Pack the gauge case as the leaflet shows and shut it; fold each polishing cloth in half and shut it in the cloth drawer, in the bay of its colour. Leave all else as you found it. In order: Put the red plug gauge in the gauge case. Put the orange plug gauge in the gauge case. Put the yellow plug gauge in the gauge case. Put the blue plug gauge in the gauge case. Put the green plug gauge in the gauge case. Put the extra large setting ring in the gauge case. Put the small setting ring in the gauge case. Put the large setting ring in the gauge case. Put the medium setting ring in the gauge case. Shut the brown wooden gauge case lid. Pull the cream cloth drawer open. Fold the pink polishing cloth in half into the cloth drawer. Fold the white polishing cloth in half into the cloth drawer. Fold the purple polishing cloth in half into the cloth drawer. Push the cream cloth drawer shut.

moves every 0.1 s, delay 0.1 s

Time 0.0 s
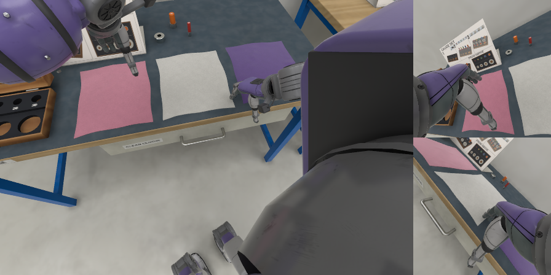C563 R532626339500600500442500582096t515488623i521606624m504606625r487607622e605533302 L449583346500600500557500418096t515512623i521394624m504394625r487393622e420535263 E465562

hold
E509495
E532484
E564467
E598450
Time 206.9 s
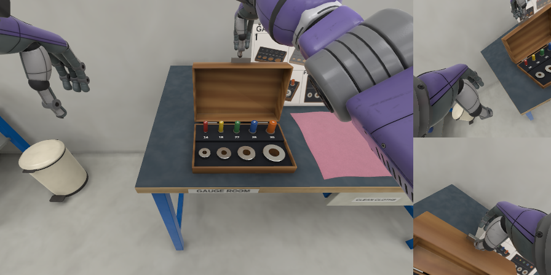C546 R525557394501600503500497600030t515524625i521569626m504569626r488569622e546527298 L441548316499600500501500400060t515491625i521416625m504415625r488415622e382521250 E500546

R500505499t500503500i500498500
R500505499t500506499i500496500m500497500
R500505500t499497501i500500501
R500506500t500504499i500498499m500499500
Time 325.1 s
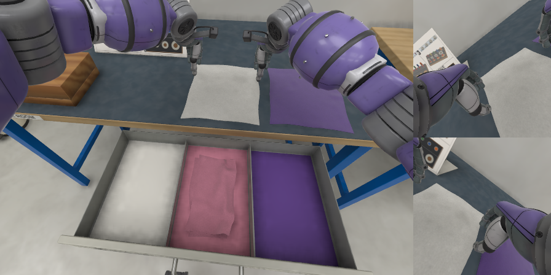C555 R543594380499600500512500599045t515517625i521576625m504577625r487577622e574551288 L492593385500600500488500401044t515483624i521423625m504424625r488423622e442529304 E506554

hold
hold
R500502500 L500502500
R499505500 L500505500
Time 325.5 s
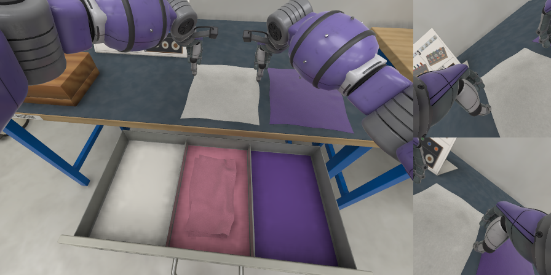C555 R543594380499600500512500599045t515517625i521576625m504577625r487577622e574551288 L492593385500600500488500401044t515483624i521423625m504424625r488423622e442529304 E506554

R499509499 L500510499
R499513498 L500513499
R499516498 L500516499
R499518499 L499519498
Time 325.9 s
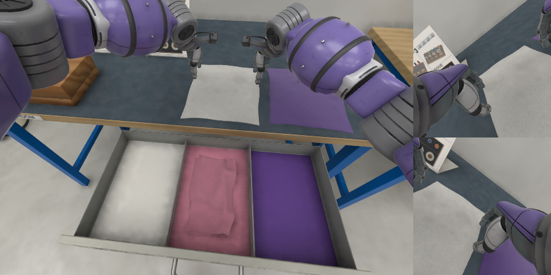C555 R543598379500600500511500599045t515517625i521576625m504577625r487577622e574553287 L492597385500600500488500401044t515483624i521423625m504424625r488423622e443531304 E506554

R498518499 L499519498
R498518498 L499519498
R499517498 L500518498
R500514498 L500515499
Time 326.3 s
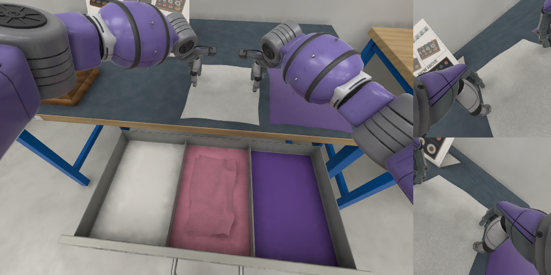C555 R542605379500600500512500599045t515517625i521576625m504577625r487577622e573556286 L491605384500600500488500401044t515483624i521423625m504424625r488423622e443536303 E506554

R500510498 L499511499
R500505499 L499506499
hold
R500501500 L500501500
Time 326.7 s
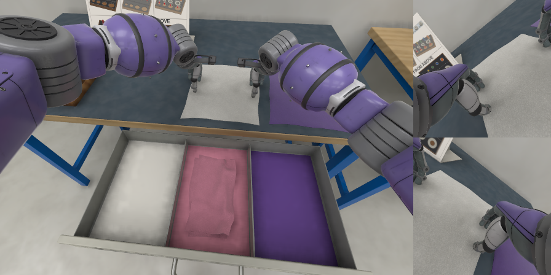C555 R542610378499600500511500599045t515517625i521576625m504577625r487577622e573558285 L491610384500600500488500401044t515483624i521423625m504424625r488423622e444538303 E506554

hold
hold
hold
R500501500 L500501500
R500503500 L500503500
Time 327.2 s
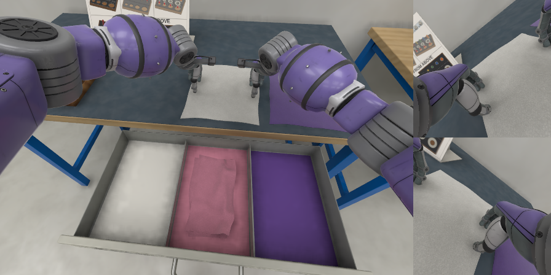C555 R542610378499600500512500599045t515517625i521576625m504577625r487577622e572559285 L491610384500600500488500401044t515483624i521423625m504424625r488423622e444539303 E506554

R500504500 L500503500
R500503500 L500503500
R500503500 L500503500
R500503500 L500503500
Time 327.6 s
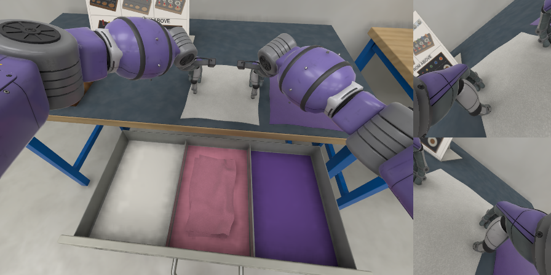C555 R542612378499600500512500599045t515517625i521576625m504577625r487577622e572559285 L491612384500600500488500401044t515483624i521423625m504424625r488423622e444539303 E506554

R500504500 L500504500
Lm499499501
hold
Rt500499500
Lt500500501
Rm501499501
hold
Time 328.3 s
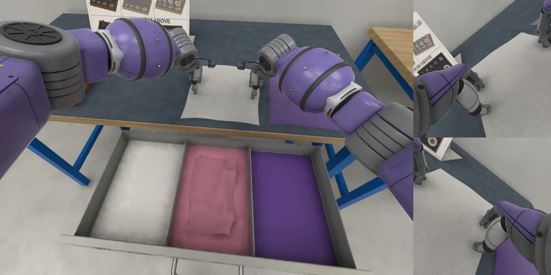C555 R542612378499600500512500599045t515517624i521576625m504577625r487577622e572559286 L491612384501600501488501401044t515483624i521423625m504424625r488423622e444540303 E506554

Ri500501500 Lt501501500
Rt499502500i500497500m500497500r500497500 Lt501497500i500503500m500502500r500503500
Rt499505500i500495500m500495500r500495500 Lt501494500i500505500m500505500r500506500
Rr500495500 Li500505500
R500505499t500505500i500495500m500495500r500495500 Li500505500m500505500r500506500
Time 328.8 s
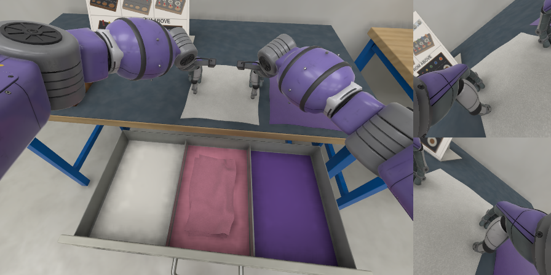C555 R542612378500600501512499599043t515517624i521574625m504576625r487575622e572559286 L491612384501600500488500401043t515483625i521425625m504424625r488426622e444540303 E506554

Rt500505500i500495500m500499500r500494500 Lt500493500i500505500m500501500r500506500
R500504499t500506500i500495500r500495500 Li500505500r500506500
Ri500495500r500494500 L499504500t500497500i500505500r500506500
Rt500507500i500495500r500494500 L499504500t500498499i500505500r500506500
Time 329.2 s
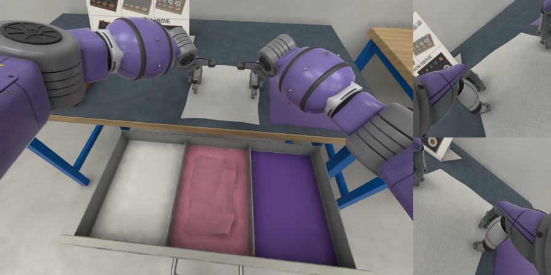C555 R542612378500600501511499599038t515519625i521568625m504577626r487568622e572559286 L491612384501600500488500401037t515480625i521432625m504424626r488434622e444540303 E506554

Rt500507499i500495500m500499499r500494500 Li500505500r500506500
Rt500503499i500495500r500494500 Li500506500r500506500
Ri500495500r500494500 Li500506500r500506500
Ri500494500r500494500 Li500507500r500506500
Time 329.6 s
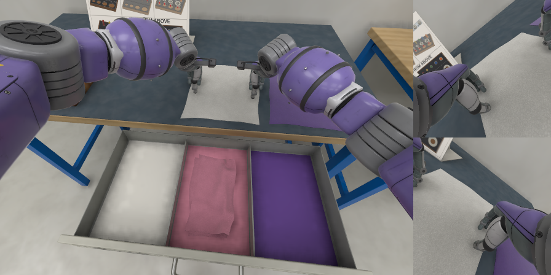C555 R542612378499600500511500599034t515520625i521562626m504577625r487561622e572559286 L491612384501600501488501401033t515479625i521437626m504424626r488441622e444540303 E506554

Rt500502500i500494500r500494500 L499504500499500501500t500498500i500504499r500503500
Ri500493499r500494500 Lt501494499i500505498m500502499r500494499
Rt500503500i500496499r500506500 Lt501489498i499508497m500504499r500494500
Rt501509499i499494498m500498500r500507499 Lt501488498i499509497r500495500
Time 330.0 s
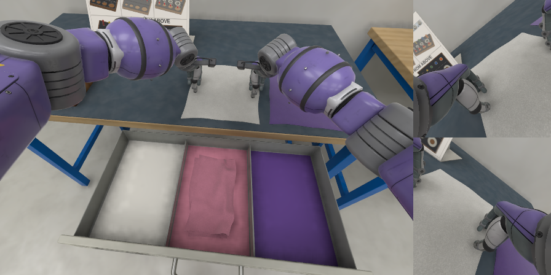C555 R542611378499600501512499599031t515521625i521558627m504576625r487553622e572559285 L491612384500600501488501401029t515477624i521439626m504426625r487445622e445540303 E506554

Rt501513498i499491497m500496500 L500504498m500503499
Rt501513498m500496500r500501500 Lt500495499i500506498m500503500r500501500
R500500500500500500500t500510498i500491497m500496500r500499500 L500500500500500500500t499504502i500497502m500501501r500503500
Ri500492498m500496500r500498500 Lt499502502i500499502m500499501r500505500
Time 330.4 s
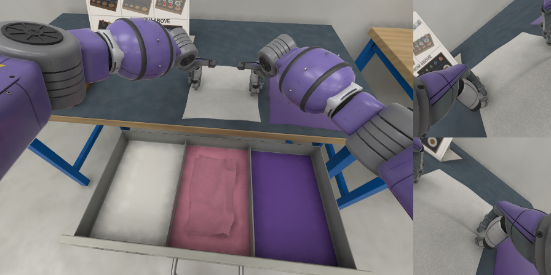C555 R542612378499600501512499599018t516531623i521554625m504573625r487560621e572559285 L491612384500600501488501401012t516465622i521448623m504428624r487440622e445540303 E506554

Rt500504499r500497500 Lt499501502i500500502r500506500
Rt500504499i499496499m500497499r500497500 Lt500497500i500504500r500506500
Rt500505499i499495499r500497500 Lt500496500i500505499r500506500
Rm500498500 Lt500495500i500506499r500506500
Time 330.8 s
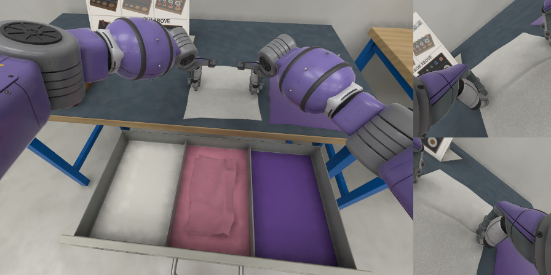C555 R542611378499600501512499599009t515535623i521549624m504569625r487557621e572559285 L491612384500600501488501401015t515467624i521446626m504427625r487447622e444540303 E506554

Rt501510497i500492497m500497500r500498500 Li500505499
R500502501t503519493i499487494m500494499r500498500 L500502501t500494500
R500503501t503522491i498485493m500493498 Lt500493499
Rm500494498r500498500 L500503501t500496499i501500500m500501500r500496500
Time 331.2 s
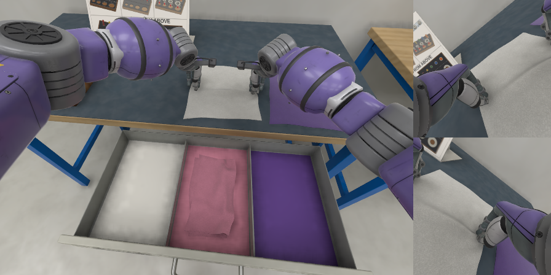C555 R542611378499600501512499599003t514539622i521547624m504566624r487554621e572559285 L491612384500600500488500401010t515465625i521452625m504427625r487452622e445540303 E506554

R500503500t505515493i498486493m500495499r500498500 Lt501487496i500505498m500504499r500493500
Rt506514494m500495499r500497500 Lt502477491i499511495m501507498r500494500
Lt504469486i498516493m501509498
R500503500r500498500 Lt504471486
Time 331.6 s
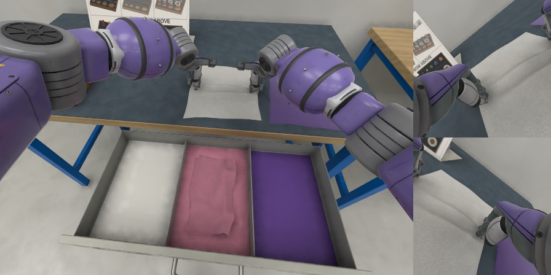C555 R542612378499600501512499599000t511547619i521543623m504561623r487552621e572559285 L491612384500600500488500401004t514461624i522453624m504431624r487447622e445540303 E506554

Rt507514494m501496499 Lt505478489r500501500
Rr500499500 Lt507484492i498513493
L500501500
Rm500495499r500499500 Li499512494
Lm500502499
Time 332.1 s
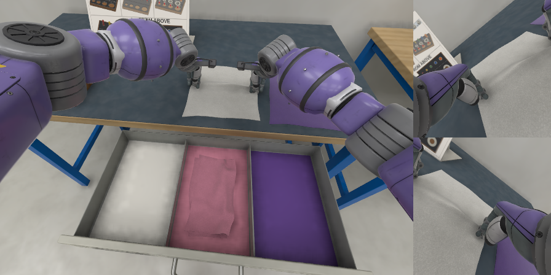C555 R542612378500600501512499599000t511548619i521543623m504561623r487549621e572559285 L491612384500600501488501401000t511447619i521458622m505436623r487447622e445540303 E506554

hold
hold
R499500498500498498500t506513495i498490495m500496499r500501500 L500499498501502502500t507487494i499510495m500501500
R500498497501497496500t505500500i500504501m500503501r499510501 L500497497502503503500t506502501i500497501m500496501r500492501
R500498498t504480504i501522503m500512501r499523502 L500495498502502502500t504524505i502475505m499489502r500482501
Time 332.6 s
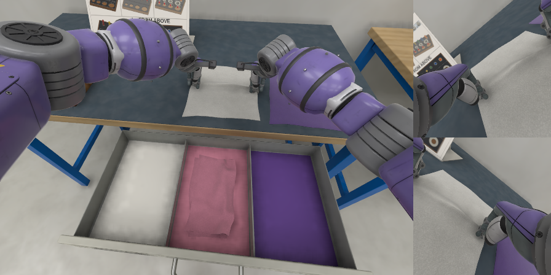C555 R542611378501600502510498600000t511547620i521543623m504561624r487550621e572559285 L491612384498600502486501401000t510448619i520457623m505436623r487447622e444540303 E506554

R500497499500499499500t503469505i501529503m500516502r500526501 L500495500501501501500t503530505i502467503m499486502r500479500
R500496500t504467504i500531501m500514501r501516499 L500496500t504530504i502468502r500486499
R500496500t502481501r501509498 L500497500t502520501i500482497r500490499
R500497500t501494500i499509499r501504499 L500497500i499492498
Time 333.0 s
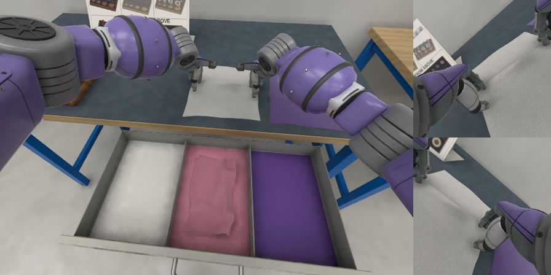C555 R542610378503600502508498600043t515517624i522573626m504577625r487575622e573559285 L491610384497600503485502401038t514478624i522426627m504423625r487426622e443538303 E506554

R500497500 L501497500t501505500
R500497500i500503500 L501497500
R500498500t500501500r500501500 L500498500
R500499500i500501500
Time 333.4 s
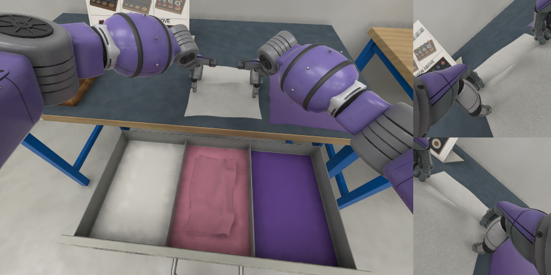C555 R542609377503600502508498600049t515515624i521579625m504578625r488578622e573559285 L491609384497600503485502401048t515485624i521422625m504422625r487421622e443538303 E506554

Ri500499500 L500499500
hold
L500500500
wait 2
R500497503t500498500i500502500m500502500r500502500 L502498501t500501500i500499500m500498500r500499500
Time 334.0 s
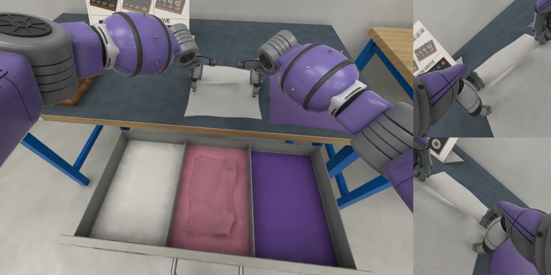C555 R542609377503600502508498600049t515515624i521578625m504578625r488579622e574559285 L491609384497600503485502401048t515485624i521422625m504422625r487421622e443537303 E506554

R500494505t500497500i500503500m500503500r500503500 L503495503t500504500i500496500m500495500r500495500
R499493505 L503494504
R500496504 L501497503
R500499503 L501500502
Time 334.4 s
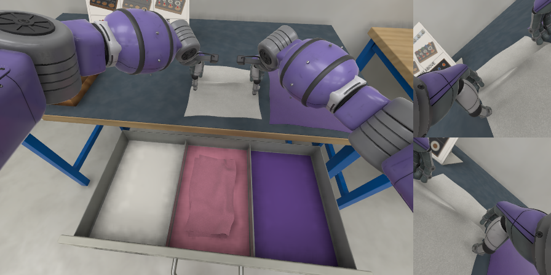C555 R542607379503600502508498600054t515513624i521581625m504581625r488582622e572557286 L492607385497600503485502401055t515488624i521418625m504418625r487417622e444537303 E506554

R501502502 L500503501
R501505501 L500506501
R500508501 L500507500
R500509500 L500508499
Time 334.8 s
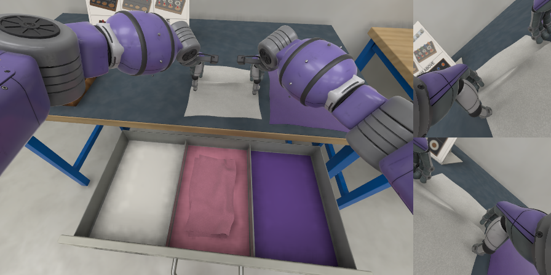C555 R542608380503600502508498600054t515512624i521581625m504581625r488582622e571557286 L492608385497600503485502401056t515489624i521418625m504417625r487416622e445538303 E506554

R500507499 L500508499
R500504499
L500501500
hold
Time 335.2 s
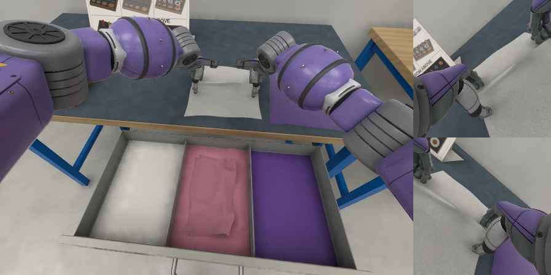C555 R542610380503600502508498600054t515512624i521581625m504581625r488582622e571558286 L492611385497600503485502401056t515489624i521418625m504417625r487416622e445540303 E506554

hold
R500501500
R500502500 L500502500
R500503500 L500503500
R500503500 L500503500
